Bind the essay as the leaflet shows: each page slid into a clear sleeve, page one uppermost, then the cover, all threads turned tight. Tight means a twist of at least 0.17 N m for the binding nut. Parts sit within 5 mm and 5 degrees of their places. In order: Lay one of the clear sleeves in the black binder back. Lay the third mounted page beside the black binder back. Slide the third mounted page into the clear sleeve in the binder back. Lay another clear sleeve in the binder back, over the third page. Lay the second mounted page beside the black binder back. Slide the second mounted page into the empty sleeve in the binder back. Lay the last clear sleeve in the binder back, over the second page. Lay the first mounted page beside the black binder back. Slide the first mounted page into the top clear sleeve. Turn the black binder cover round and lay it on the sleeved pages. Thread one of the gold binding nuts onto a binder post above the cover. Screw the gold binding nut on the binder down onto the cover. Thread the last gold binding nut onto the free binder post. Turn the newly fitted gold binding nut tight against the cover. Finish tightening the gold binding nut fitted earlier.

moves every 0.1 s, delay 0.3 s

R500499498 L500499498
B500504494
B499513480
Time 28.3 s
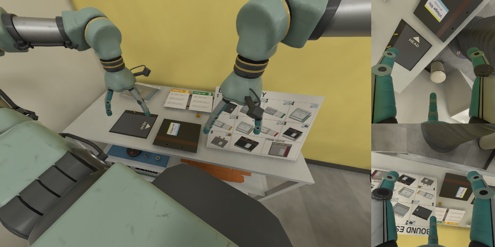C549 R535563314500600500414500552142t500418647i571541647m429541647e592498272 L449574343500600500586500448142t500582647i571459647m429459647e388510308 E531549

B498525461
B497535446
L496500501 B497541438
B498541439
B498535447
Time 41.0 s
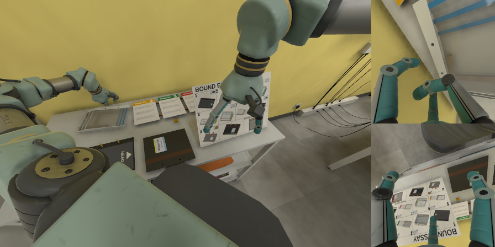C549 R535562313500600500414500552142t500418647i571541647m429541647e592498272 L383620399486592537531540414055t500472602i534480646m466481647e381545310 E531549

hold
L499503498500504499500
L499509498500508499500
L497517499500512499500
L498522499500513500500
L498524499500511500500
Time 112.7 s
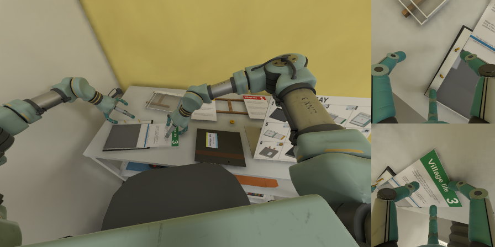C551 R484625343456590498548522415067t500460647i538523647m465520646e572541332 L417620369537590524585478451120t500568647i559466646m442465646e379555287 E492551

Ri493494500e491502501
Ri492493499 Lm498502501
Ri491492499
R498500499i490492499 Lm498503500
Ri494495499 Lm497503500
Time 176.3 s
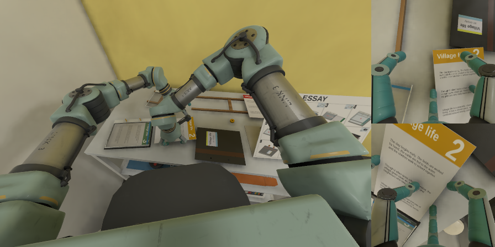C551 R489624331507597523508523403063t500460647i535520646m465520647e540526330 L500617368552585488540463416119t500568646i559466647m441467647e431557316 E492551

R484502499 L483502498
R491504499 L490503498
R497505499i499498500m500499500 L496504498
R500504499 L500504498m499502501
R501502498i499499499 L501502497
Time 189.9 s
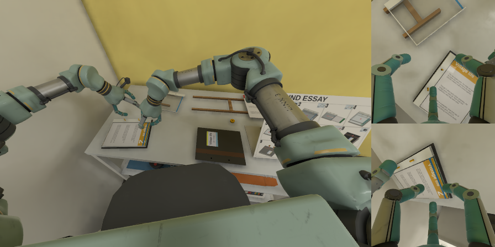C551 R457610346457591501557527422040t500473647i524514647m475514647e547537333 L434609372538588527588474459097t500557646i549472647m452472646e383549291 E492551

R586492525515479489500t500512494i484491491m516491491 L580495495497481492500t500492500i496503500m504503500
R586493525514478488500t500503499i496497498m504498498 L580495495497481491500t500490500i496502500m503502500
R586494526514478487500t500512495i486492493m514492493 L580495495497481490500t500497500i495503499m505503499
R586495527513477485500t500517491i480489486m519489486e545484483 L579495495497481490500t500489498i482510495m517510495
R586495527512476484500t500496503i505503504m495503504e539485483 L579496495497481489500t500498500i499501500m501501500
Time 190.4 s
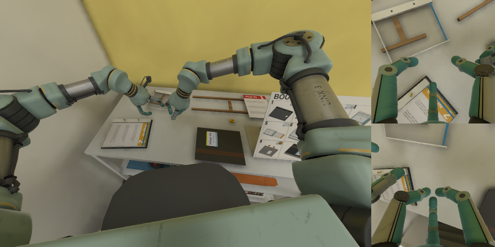C551 R491608357468594510578533447004t500489644i508505643m491505642e570528330 L464607371538586533592466483072t500548647i537479647m464479646e392550299 E492551

R586496527511475483500t500496502i504503503m496503503e535487483 L579496495496482489500t500487498i490506497m510506497
R585497527510474482500t500494503i506504504m494504504e535496484 L579497495496482488500t500500501i508495502m491495502
R585498528508473481500e533503485 L579497495496483488500
R584499529507472480500m498501502e531511487 L579498495496483488500m491495502
R584501530505471479500e525514490 L578499495495484487500
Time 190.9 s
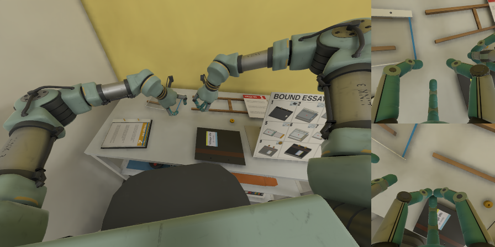C551 R526606369482597519596521482005t500489645i509505645m491505645e589521323 L496606370541583539588452509048t500536645i526485644m474485644e409553309 E492551

R583503530504470478500e521516492 L578499495495484487500
R583504531501469476500e513516496 L577500495495485486500
R581505531499469475500e507518500 L575500494495485487500
R576506530497469475500e501520504 L568501495495487488500
R568507528496471477500e495517507 L560500495495489489500
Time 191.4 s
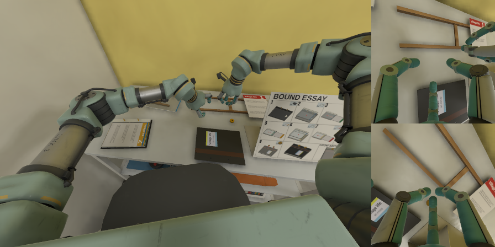C551 R561607381501597524597494522011t500486646i512507646m488507647e602524317 L528606368545578543574440532063t500539647i534480646m466480646e433560316 E492551

R555506523495476481500e492516508 L547500496496491491500
R541504517496482485500e491514509 L536500496497493493500
R524502510497489491500 L521499498
hold
hold
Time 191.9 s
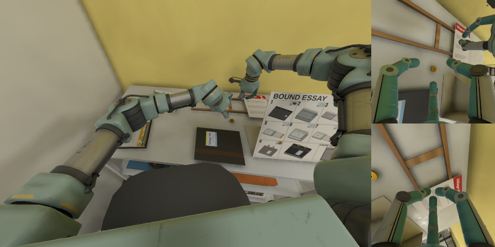C551 R590610393521595523575469558011t500486646i512507646m488507647e604530317 L553607367549574546557433548063t500539647i534480646m465480646e457566315 E492551

hold
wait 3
L498499498
R498497498
L497498499
L498498499
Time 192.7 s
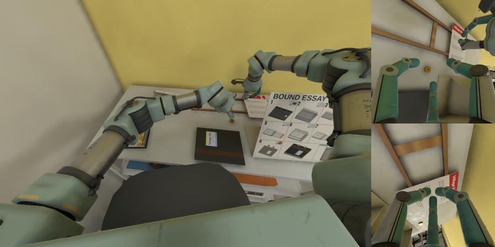C551 R594611395525594523569466564011t500486646i512507646m488507647e603532318 L558607367550573546554432550063t500539647i534480646m465480646e462567314 E492551

hold
hold
B500500501
B500500507
B500500520
L498498499500500499500 B501499535
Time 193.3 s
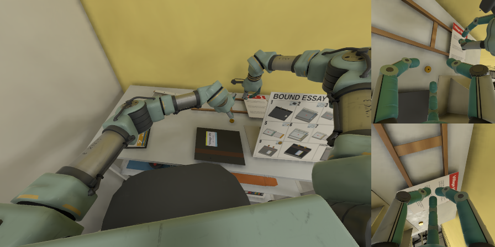C551 R594611395525594523569466564011t500486646i512507646m488507647e603532318 L557607367550573546554432550063t500539647i534480646m465480646e462567314 E492551

R498498499500500499500 L498498499 B501499548
B501499559
B501499568
B501499575
R499498498 B502499578
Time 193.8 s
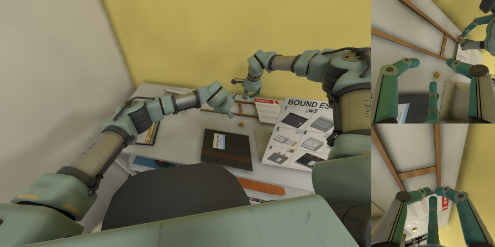C551 R594611395525594523569466564011t500486646i512507646m488507647e604532316 L557607367550573546554432550063t500539647i534480646m465480646e463567315 E492551

B502499578
B501499574
B501499568
B501499560
B501500548
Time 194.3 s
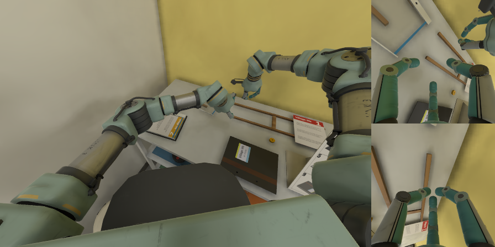C551 R594611395526594523569466564011t500486646i512507646m488507647e605532315 L557607367550573546554432550063t500539647i534480646m465480646e464567315 E492551

B501500535
B500500520
hold
hold
hold
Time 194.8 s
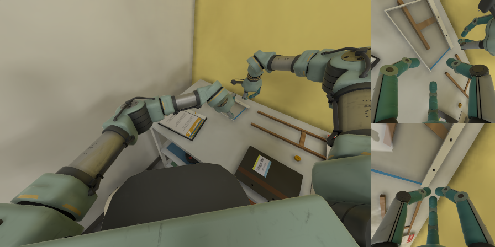C551 R594611395526594523569466564011t500486646i512507646m488507647e604532317 L558607367550573546554432550063t500539647i534480646m465480646e463567315 E492551

hold
hold
R497501508 L497502508
R497504517 L497505517
R496508527 L496508527
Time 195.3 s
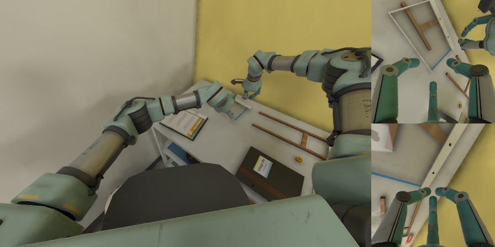C551 R594611395526594523569466564011t500486646i512507646m488507647e602532318 L557607367550573546554432550063t500539647i534480646m465480646e462567314 E492551

R496510532 L495510532
R495509530 L495509530
R495507524 L495507524
R496503514 L497503514
hold
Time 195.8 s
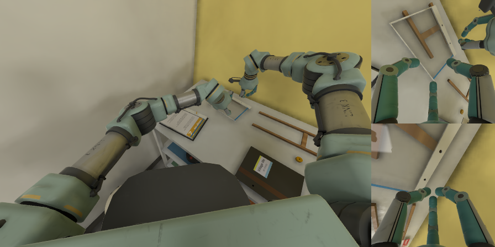C551 R593614404525594523569466564011t500486646i512507646m488507647e595537323 L556610376550573546554432550063t500539647i534480646m465480646e465568314 E492551

hold
hold
hold
hold
hold
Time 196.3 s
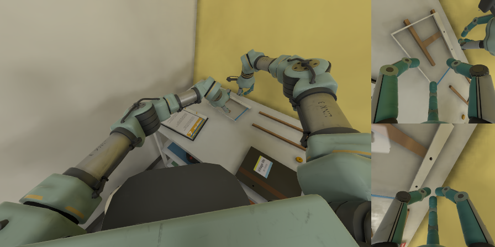C551 R593616410525594523569466564011t500486646i512507646m488507647e586542327 L556612381550573546554432550063t500539647i534480646m465480646e468568313 E492551

hold
hold
R499498496
hold
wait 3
Rt500521490
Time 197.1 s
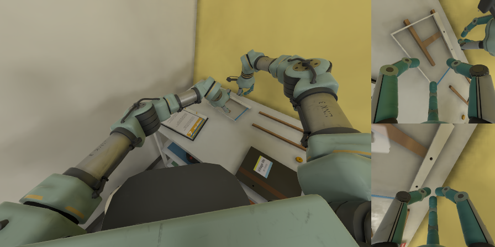C551 R592616409526594523569466564011t500486646i512507646m488507647e586542327 L556612381550573546554432550063t500539647i534480646m465480646e468568313 E492551

Rt500527481
Rt500526479
Rt500522475
Rt500517478
hold
Rt500504488
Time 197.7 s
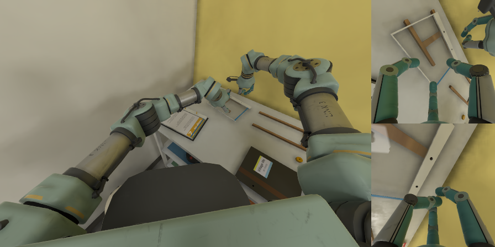C551 R592616409526594523569466564012t500514627i512507647m488507647e586542327 L556612381550573546554432550063t500539647i534480646m465480646e468568313 E492551

Rt500501495
Rt500499497
Rt500499497
Rt500499497
Rt500500496
Rt500500496
Rt500500498
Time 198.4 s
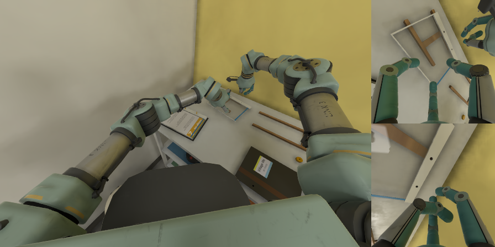C551 R592616409526594523569466564021t500527602i512507647m488507647e586542327 L556612381550573546554432550063t500539647i534480646m465480646e468568313 E492551

R498503498 L498504498
R497513498 L497514498
R496523498t500500501 L496524498
R496529498 L497528498
R497528498t500500502 L497528498
R498524498t500501502 L498524498
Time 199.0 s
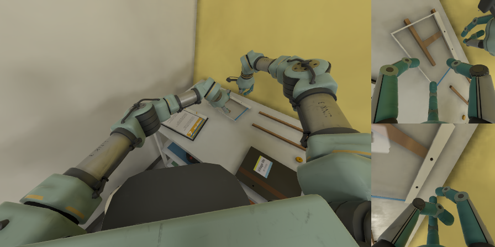C551 R592617410525594523569466564021t500528599i512507647m488507647e586543328 L556613381550573546554432550063t500539647i534480646m465480646e468569313 E492551

R499517497t500501502 L498518498
R499509497 L499509498
R498503496 L500503498
R495499494t500500498 L501499500
R494498492t500499498 L502498501
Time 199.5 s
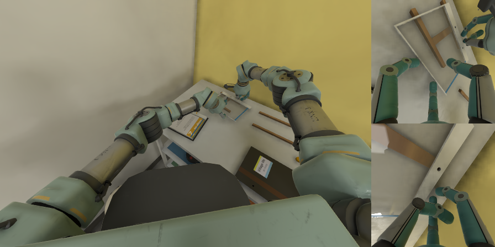C551 R591628410526594523569466564021t500528602i512507647m488507647e582551328 L555624381550573546554432550063t500539647i534480646m465480646e469575310 E492551

R494497492 L503498502
R495497493 L503498501
hold
R497498496t500500501i500499500m500499499
Rt500501502i499496500m501497499
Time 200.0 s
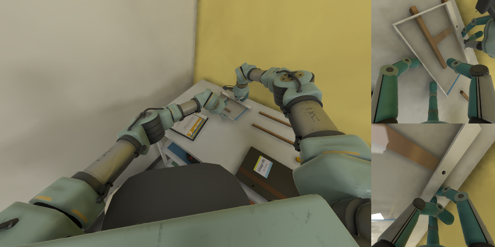C551 R590630409526594523569466564021t500528600i512507647m488507647e584551328 L556625382550573546554432550063t500539647i534480646m465480646e472575310 E492551

Ri499494500m501495498 Li501501501m500501501
Ri499493499m501494497
Ri499492497m502493496 Li501502501
Ri499492496m502492497 Lm500502500
Lm499503500
R496498497500500501500 L500497499
R496493496 L500493499i500503500
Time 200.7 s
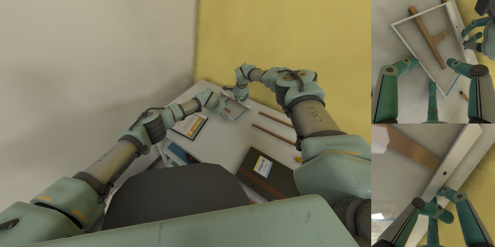C551 R590629408526594523569465563021t500529602i511506647m488506646e585550328 L556625382550573546554432550064t500539647i535479647m466478647e473575309 E492551

R495488495499500502500 L499488498500500500500m499504500
R492481492497500504500 L497482494
R488478487494500506500 L492478489500501501500
R479479478491501509500 L483479481499501502500i500504499m498505500
R471482470489501512500 L473482474498502503500m498506500
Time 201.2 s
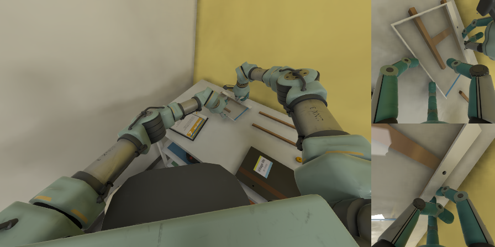C551 R590628408525594523569466563020t500529602i512505646m488505646e585549327 L556624382550574545554433550065t500539647i535479647m466478647e472574310 E492551

R463485463487502514500 L465487467497502503500i500505499
R459488459487502515500 L460489464497503503500
R456490457489503513500 L457492462497503503500i500504500m499506500
R455491456492503510500 L456492461498503502500
R455491455495503506500 L457492461499503501500
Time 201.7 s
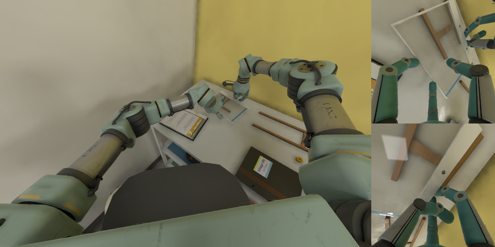C551 R581621399512599511574484565020t500529602i512505646m488505646e589543326 L547618373548577543558436551064t500539647i535480646m465479646e459571314 E492551

R456491456497503503500 L458492462500503500500
R461492461 L463493467
R468494467499502501500 L470494473500502500500i500504501
R478496478 L482495483
hold
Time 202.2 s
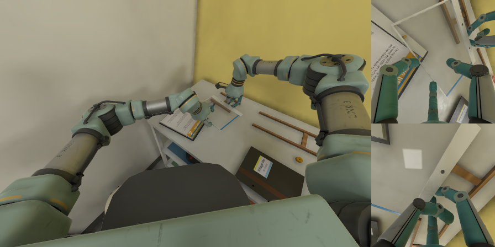C551 R565619383502600502578497563020t500529602i512505645m488505646e596538323 L529615358547579539561439550064t500539647i534480646m465480646e436570314 E492551

hold
hold
hold
Li500504499 B499500504
Lm500505501 B497499517
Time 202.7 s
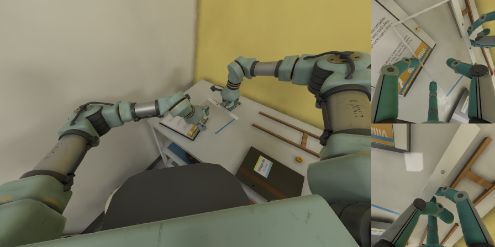C551 R559618377502600502578497562020t500529602i512505645m488505646e598535322 L523615353547579538562439550064t500539647i535480647m465480646e427570313 E492551

B493498534
B489496550
L500497499i501504500 B487495562
Lm500506499 B486495568
Lm500505499 B486495568
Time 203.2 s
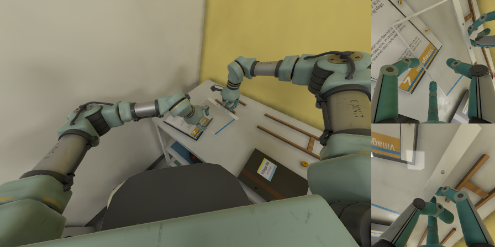C551 R559618376502600502578498562020t500529602i512505645m488505646e600535320 L523615352547580538562440550064t500539647i534480646m465480647e428569314 E492551

Ri501508503m499508503 B488495561
Rt500499498i500512504m498512504 Lm500503500 B490496550
Ri500514504m499514504 Li500501500m500502500 B493498535
Rm498509503 B497499517
Ri500499500m499499500 Li500499500m500499500
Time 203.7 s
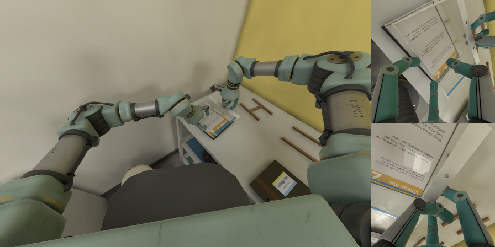C551 R558618376502600502578498562021t500529602i512507646m489507646e600535321 L523614353548579538562439549062t500539647i535483647m465483647e429570315 E492551

Ri500490498m500488498 Li499499500m500498499
Rm501490497 Li499498500m500497500
R499497498500500500500t500501501i500494498 Li500498500m500497500
Rt500501502
R499498498
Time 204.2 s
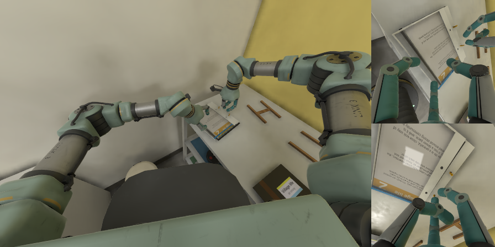C551 R558618376501600501578498562024t500528600i512511648m487510648e598536322 L523614353548579538562439549062t500539647i535482647m466483646e427570312 E492551

hold
hold
Rt500500499
hold
hold
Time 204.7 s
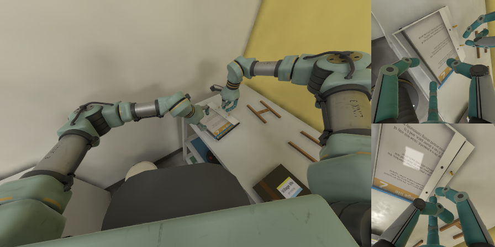C551 R558618376501600501578498562021t500529602i512507647m488507647e598535322 L523614353548579538562439549063t500539647i535481647m466480647e427570313 E492551

R500498498498500503500t500473536i503501500m497502500 L499500498499500501500
R501497497495500506500t500453543i510506500m490506500 L499501498498500503500
R503496496492500510500t500448535i517510500m483510500 L499502498497500504500
R504496496490499512500t500455514i520512500m480512500 L499503498496499505500
R504496496489499514500t500474504 L499504498495499505500
R503496496489499514500m492505500 L499503498495499505500
R502496496490500513500 L498503498496500505500
